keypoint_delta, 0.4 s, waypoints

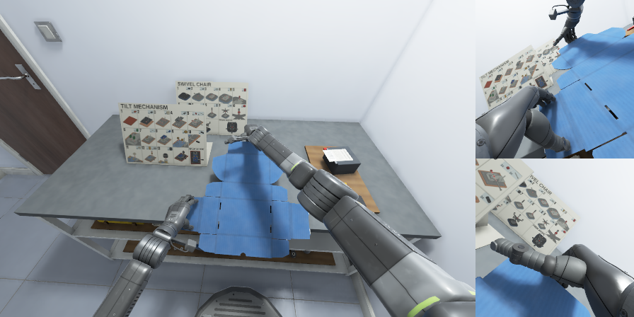R 49 550 657, -4 94 34, -10 -34 93, 9, tips 120 12 55, 20 35 107, 6 38 105, -10 38 106, -26 47 102. L -176 652 332, 20 89 42, -6 44 -90, 85, tips 14 2 125, 21 -97 126, 4 -99 125, -12 -99 122, -28 -99 105. Base. Head 4 45. Camera 1441, 0 71 70, 100 0 0

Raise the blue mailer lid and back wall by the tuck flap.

R499515476500502497500499505t500500500m500500500r500500501l505499499 L500507500500501496500496504t501500500i500501500m500499500r500500500l500500500 B500500500
